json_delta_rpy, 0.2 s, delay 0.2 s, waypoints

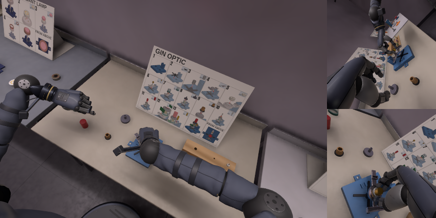R 452 64 971, 1 0 -100, 78 62 0, 17, tips 15 30 125, 24 63 126, 6 62 126, -10 40 66, -21 39 59. L 409 324 1032, 38 -31 -87, -21 89 -40, 22, tips 15 -21 124, 15 -73 125, 7 -43 74, -10 -40 66, -22 -39 59. Camera 216 -89 1647, 53 22 -82, 53 -84 12

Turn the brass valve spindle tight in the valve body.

{"right": {"position": {"x": -0.1, "y": 0.4, "z": -0.5}, "rotation": {"roll": -0.1, "pitch": 0.1, "yaw": -0.9}, "grip": 0.00, "thumb": {"thumb_x": 1.6, "thumb_y": 21.1, "thumb_z": -6.6}, "index": {"index_x": -1.5, "index_y": -10.6, "index_z": -3.5}, "middle": {"middle_x": 0.0, "middle_y": -11.5, "middle_z": -4.9}, "ring": {"ring_x": 0.0, "ring_y": 0.0, "ring_z": -3.0}, "little": {"little_x": 0.0, "little_y": 0.0, "little_z": -3.0}}, "left": {"position": {"x": -0.5, "y": 0.7, "z": -0.5}, "rotation": {"roll": 0.5, "pitch": -0.1, "yaw": 0.5}, "thumb": {"thumb_x": 0.2, "thumb_y": -0.7, "thumb_z": 0.0}, "index": {"index_x": -0.1, "index_y": -0.1, "index_z": 0.0}, "middle": {"middle_x": -0.1, "middle_y": -0.2, "middle_z": -0.8}, "little": {"little_x": 0.2, "little_y": 0.3, "little_z": -0.8}}}
